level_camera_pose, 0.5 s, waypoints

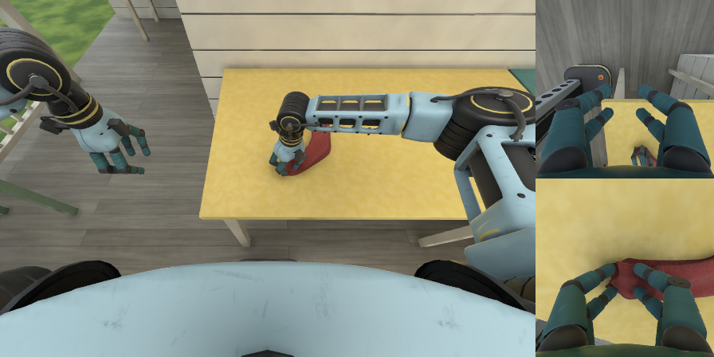R 62 525 326, 2 100 1, 84 -2 55, 23, tips 19 -20 131, 19 19 131, -19 20 131, -19 -19 131. L -307 372 244, 0 100 0, 0 0 100, 32, tips 18 25 131, 19 -24 131, -19 -24 131, -19 24 131. Base. Head 0 62. Camera 1342, 0 88 47, 100 0 0
R515631331502600501584498555023t500500500i500500500m500500500r500500500 L423593311500600500500500600032t500500500i500500500m500500500r500500500 B500500500 E500500

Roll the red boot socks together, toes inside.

R515632331502600501584498555014t500505500i500496500m500496500r500504500 L423593311500600500500500600033t500499500r500500501
